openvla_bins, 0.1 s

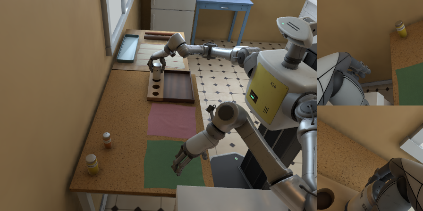R -12 -223 1440, -5 76 65, -98 -17 13, 44, tips 13 19 134, 25 79 136, 6 80 136, -11 73 132. L 113 201 819, -4 76 65, 90 -25 36, 104, tips 9 10 133, 25 -112 135, 6 -113 135, -11 -113 131. Base. Camera 871, 5 -76 -65

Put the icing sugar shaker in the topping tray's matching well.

128 130 130 128 128 128 72 128 128 128 128 128 128 128 128 128 128 128 128 128 128 128 128 128 128 255 128 128 128 128 128 128 128 128 128 128 128 128 128 128 128
